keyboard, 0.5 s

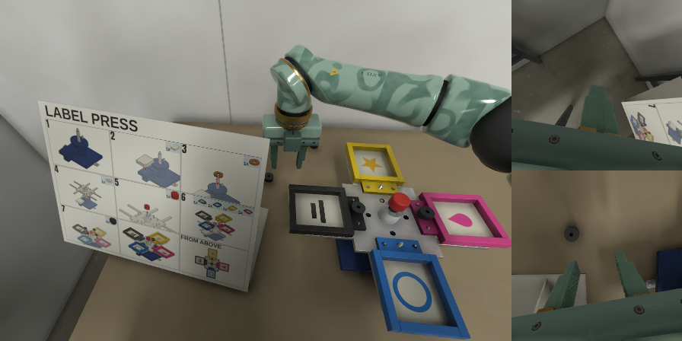R 72 395 366, 2 100 0, 100 -2 -2, 46. L -503 306 168, -28 90 32, 75 0 67, 0. Base. Head 4 49. Camera 494, 0 76 65, 100 0 0

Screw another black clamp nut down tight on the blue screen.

R> a34 f20 w19 q20
